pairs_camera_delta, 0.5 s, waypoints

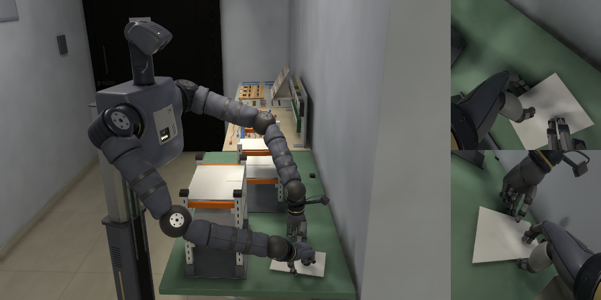R 256 399 1388, 22 83 51, 69 -50 52, 42, tips 14 17 124, 24 74 125, 6 74 125, -10 40 66, -21 39 60. L 272 354 1481, -8 98 -18, -28 -20 -94, 41, tips 15 -19 124, 24 -75 125, 6 -75 125, -10 -40 66, -21 -39 60. Base. Camera 903, -4 -93 -36

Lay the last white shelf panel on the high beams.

R: position x=-1 y=-8 z=-4 rotation rx=+10.4 ry=+0.8 rz=-3.3 grip=-14 thumb thumb_x=+3 thumb_y=+5 thumb_z=+0 index index_x=+0 index_y=+0 index_z=+0 ring ring_x=+0 ring_y=+0 ring_z=-1 little little_x=+0 little_y=+0 little_z=+0 | L: position x=+0 y=-8 z=-1 rotation rx=-10.2 ry=-0.8 rz=+2.9 grip=-2 thumb thumb_x=+0 thumb_y=+0 thumb_z=+0 index index_x=+0 index_y=+2 index_z=+1 middle middle_x=+0 middle_y=+1 middle_z=+0 ring ring_x=+0 ring_y=+0 ring_z=+0 little little_x=+0 little_y=+0 little_z=+0
